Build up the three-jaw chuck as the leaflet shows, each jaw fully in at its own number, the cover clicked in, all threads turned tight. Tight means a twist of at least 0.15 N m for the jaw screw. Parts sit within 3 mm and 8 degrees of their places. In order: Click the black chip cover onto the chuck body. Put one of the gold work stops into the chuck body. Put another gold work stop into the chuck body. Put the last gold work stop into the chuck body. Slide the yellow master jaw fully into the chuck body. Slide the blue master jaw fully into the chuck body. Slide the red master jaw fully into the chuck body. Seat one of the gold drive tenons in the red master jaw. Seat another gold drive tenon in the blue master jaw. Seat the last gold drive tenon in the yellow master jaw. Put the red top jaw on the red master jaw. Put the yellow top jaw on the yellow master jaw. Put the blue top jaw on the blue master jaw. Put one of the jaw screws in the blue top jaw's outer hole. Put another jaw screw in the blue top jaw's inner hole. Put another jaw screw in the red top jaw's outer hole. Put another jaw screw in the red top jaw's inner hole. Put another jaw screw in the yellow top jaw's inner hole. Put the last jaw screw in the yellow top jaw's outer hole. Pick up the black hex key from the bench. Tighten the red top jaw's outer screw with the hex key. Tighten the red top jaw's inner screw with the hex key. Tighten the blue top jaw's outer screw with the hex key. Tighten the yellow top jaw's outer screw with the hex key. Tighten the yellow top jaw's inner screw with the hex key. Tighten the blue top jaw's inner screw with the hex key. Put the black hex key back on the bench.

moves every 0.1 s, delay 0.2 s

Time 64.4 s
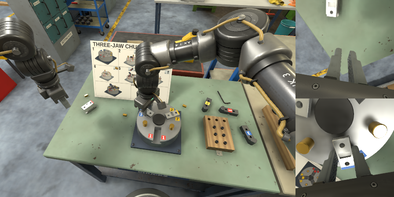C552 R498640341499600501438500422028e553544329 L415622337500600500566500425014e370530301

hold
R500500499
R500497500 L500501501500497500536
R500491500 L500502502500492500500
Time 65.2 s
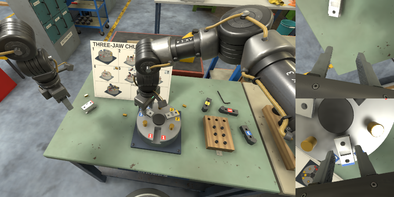C552 R500635340500600501439501421038e554541329 L415623338501600500578500438050e371531303

R545476498499490500500e544475497 L504510510500458500500
R550477498500489500500e547476494 L504511510500456500500
R552481498500489500500 L503511510500456500500
R553486498500488500500 L503512510500455500500
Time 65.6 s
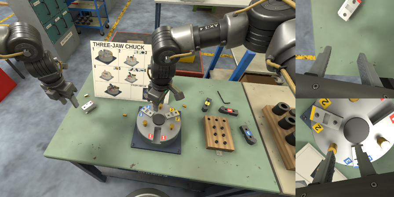C552 R515626340500600501449500414038e570532328 L416627342501600500599499486050e373535305

R554492498499488500500 L503511511500456500500e508509508
R555496498499488499500 L503512511500456500500
R556498499500488499500 L503512511500456500500
R555500498500488500500 L503512510500456500500
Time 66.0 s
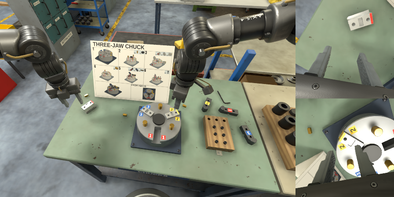C552 R536622339499600500464500407038e590528324 L417632346501600500590500544050e375539308

R555500498500488500500e546497479 L502511510500456500500
R555500498499488500500e543496477 L503511510500456500500
R551499498500489499500 L503511510500455500500e509505507
R545500498500490499500 L503512510500455500500e512501508
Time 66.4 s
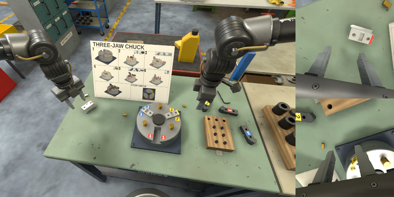C552 R555622339499600500477500403038e604528318 L418636349501600500557500582050e377543310

R535500499500492500500 L503511510500456500500e511504507
R527501499500494500500 L502512510500456500500
R517499499 L502511510500456500500
L502512510500455500500
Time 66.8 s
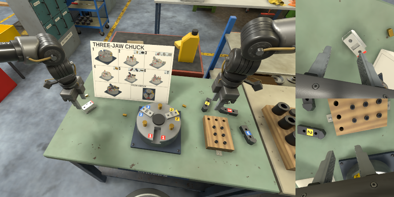C552 R572622338499600500491500400038e619527309 L419641354500600500493500600050e381547313

L502511510500458500500
L502510509500464500500
R500500501 L502507507500472500500
L502505505500478500500
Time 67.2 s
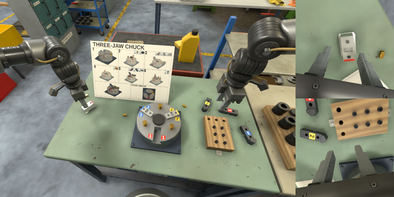C552 R574622338500600500492500400038e621527308 L420646357500600500442500581050e384553315

L501503503500486500500
R500500499
hold
hold
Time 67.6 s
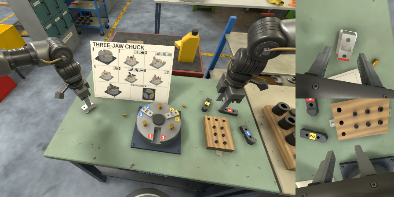C552 R574622338500600500491500400038e621527308 L420647359500600500426501567050e385555315

hold
L499505500500499500500
L499510500
L498514500501499501500
L499513501
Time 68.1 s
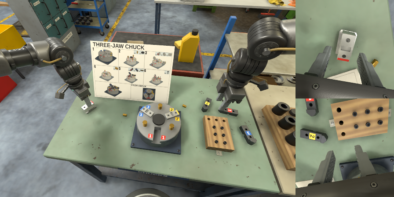C552 R574622338500600500491500400038e621527308 L420648359500600500425500567050e385556315

L500513500e504505503
L500512500
L500508500
hold
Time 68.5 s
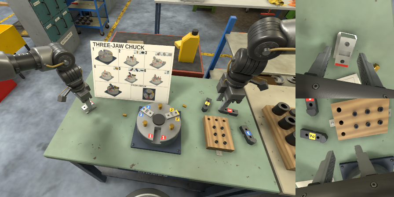C552 R574622338500600500491500400038e621527308 L420653359499600500425499566050e386558316

hold
L500500499500500500460
L500500499500500500460
L500500500500500500460
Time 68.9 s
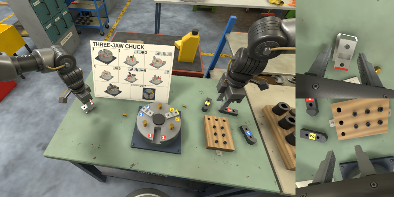C552 R574621338500600500491500400038e621527308 L420655359499600501425499566050e386559316

hold
L500500500500500500466
hold
hold
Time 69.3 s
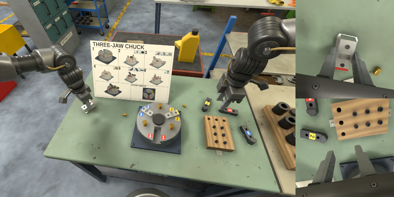C552 R574622338500600500491500400038e621527308 L420655359499600501425499566028e386559316

hold
L502493498500501500500
L503487494500504500500
L509482485500510500500
L514481474500518500500
L521478462500526500500
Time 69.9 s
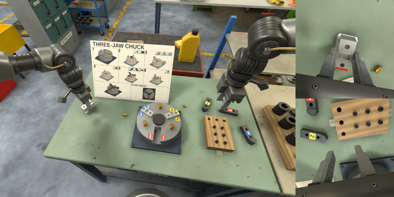C552 R574622338500600500491500400038e621527307 L421651356499600500429499570028e385557315

L525476455500532500500e492480496
L529477452500535500500e499473500
Re500499500 L532480451499537500500e507475504
L537483452499539500500e515481509
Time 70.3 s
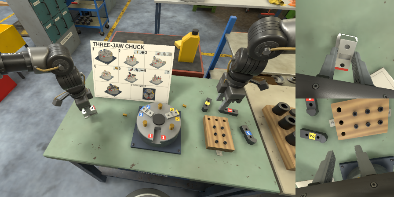C552 R574622338500600500491500400038e621527308 L430644341499600501461499592028e382551313

L540486456499540500500
L545489459499542500500
L549493462499543500500e548486522
L552496465500543500500e557485523
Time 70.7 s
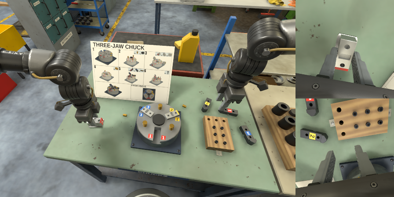C552 R574622338500600500491500400038e621527308 L445639324500600501513499599028e390546318

L553497467500542500500e561489521
L553498467500541500500e562500517
L554498468499542500500e565500514
L551499468499541500500e568502508
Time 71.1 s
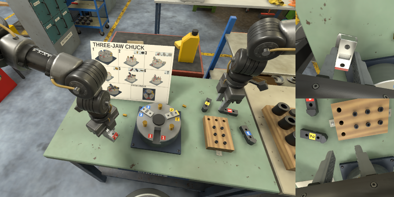C552 R574622338500600500491500400038e620527308 L465638311500600501564500577028e413542326

L552498469500541500500e569500504
L554498472500541500500e567502500
L555498477500539500500e563501496
L551498485500534499500e554499492
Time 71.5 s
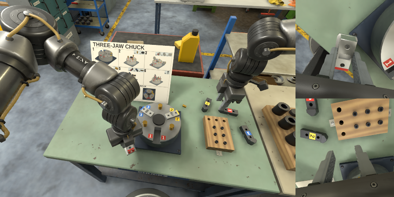C552 R574622338500600500491500400038e621527308 L482638301500600500593500537028e433543329

L544498491500528499500
L534498497500520499500
L524499499500514500500
L513499500500507500500
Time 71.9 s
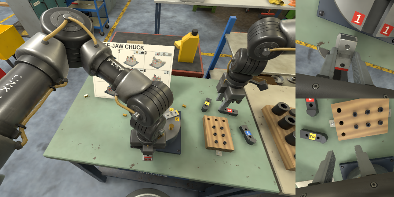C552 R574622338500600500491500400038e620527308 L502638295500600500600500492028e457543326

hold
hold
hold
hold
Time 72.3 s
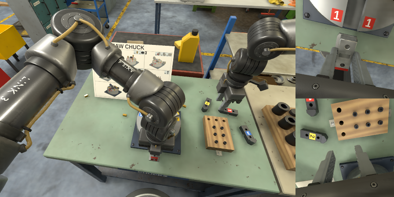C552 R574622338500600500491500400038e620527308 L506638295500600500599500486028e460543325

hold
L500501501
L501504503
L501504505
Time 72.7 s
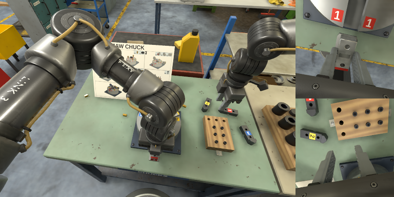C552 R574622338500600500491500400038e621527308 L506639295500600500599500486028e460543325

L501502507
L501500509
L501499508
L500498505
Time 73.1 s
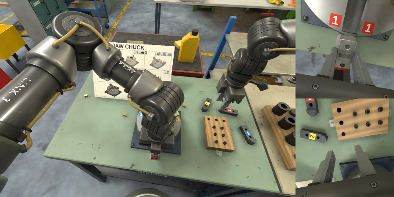C552 R574622338500600500491500400038e621527308 L506640298500600500599500486028e460545325

hold
hold
hold
L501498505
L501498510
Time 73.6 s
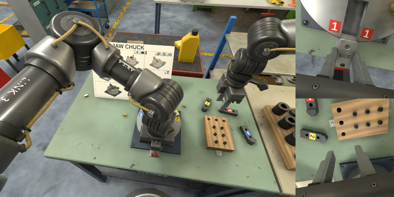C552 R574622338500600500491500400038e621527308 L506640299500600500599500486028e459544325

L502498518
L503498522
L504498525
L504498525
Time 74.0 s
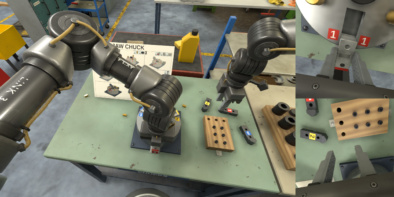C552 R574622338500600500491500400038e621527308 L507640304500600500599500486028e458544326

L503498520
L502498516
L501498508
hold
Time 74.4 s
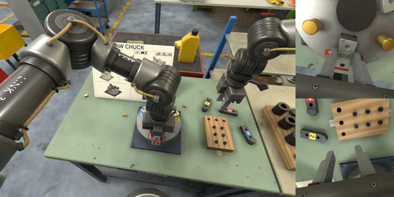C552 R574622338500600500491500400038e621527308 L508640313500600500599500486028e456544326

hold
hold
L500500501501500500510
hold
hold
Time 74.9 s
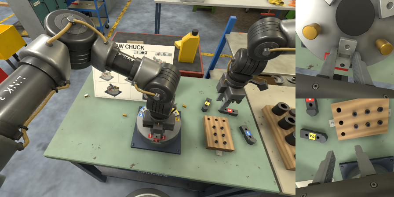C552 R574622338500600500491500400038e621527308 L509640314500600500599500486028e456544326

hold
L500499499
L500493499
L498486499
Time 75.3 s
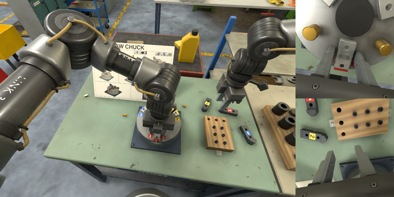C552 R574622338500600500491500400038e621527308 L509640314500600501599500486038e456544326

L488483501500498500503
L475484503500496500500
L459487506500493500500e460486505
L447489508499491500500e449486504
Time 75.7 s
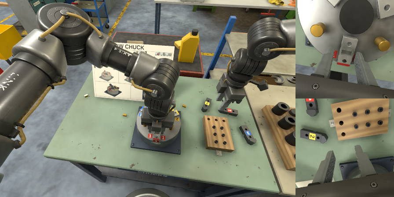C552 R574622338500600500491500400038e620527308 L504635315500600501599500488041e451540327

L441491511499490500500
L441493513499490500500
L443497520500490500500
L445502526500489500500
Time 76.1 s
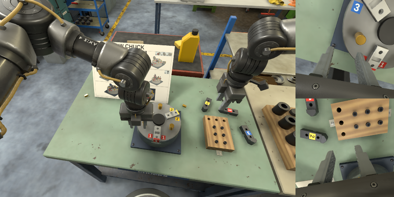C552 R574622338500600500491500400038e621527308 L487631318500600500600500499041e436535328

L449508533500489500500
L453512537500489501500
L454514541500489501500
L456514541500489500500
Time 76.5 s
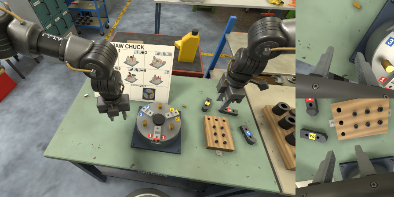C552 R574622338500600500491500400038e621527308 L464633330500600500599500515041e409537325

L456514541500490500500e474507492
L457514541501490500500
L457514542501489500500
L457515541501489500500
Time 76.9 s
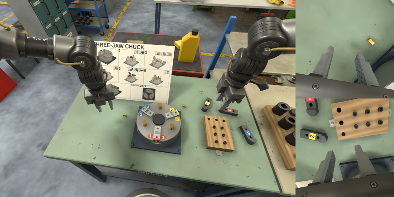C552 R574622338500600500491500400038e621527308 L449638344500600499596500527041e400540322

L457515542500489500500
L457515541500490501500
L457515541501489501500
L459514540501490500500
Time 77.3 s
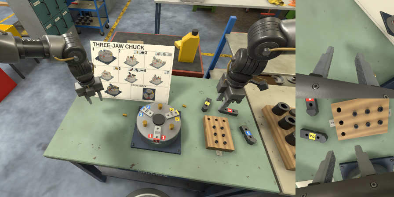C552 R574622338500600500491500400038e621527308 L430645362500600499590500543041e396546321

L463512536501491500500
L469510531501492500500
L477508523501494501500
L484506517500496501500
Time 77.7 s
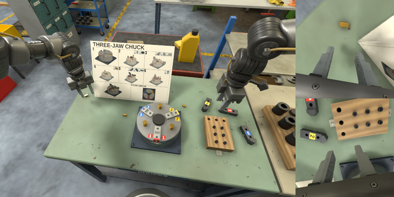C552 R574622338500600500491500400038e621527308 L415650376501600500584500554041e400552323

L492503510500498500500
hold
hold
hold
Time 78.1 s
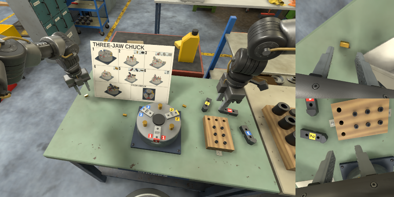C552 R574622338500600500491500400038e621527308 L410651381500600500582500557041e405555324

hold
L499506500
R500500500 L498511500500499501500
L498516500
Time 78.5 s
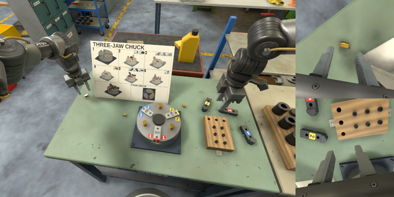C552 R574622338500600500491500400038e621527308 L411651381500600500582500557041e405555324

L498515501
L499516501501500500500
L500514500
L500510500
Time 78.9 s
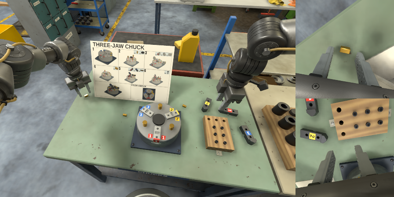C552 R574622338500600500491500400038e621527308 L410658381500600500582500558041e407561324

hold
hold
L500500499500500500460
hold
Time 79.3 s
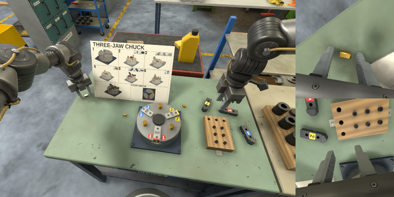C552 R574622338500600500491500400038e621527308 L410660381500600501582500557041e408563324

hold
L500499500
hold
hold
hold
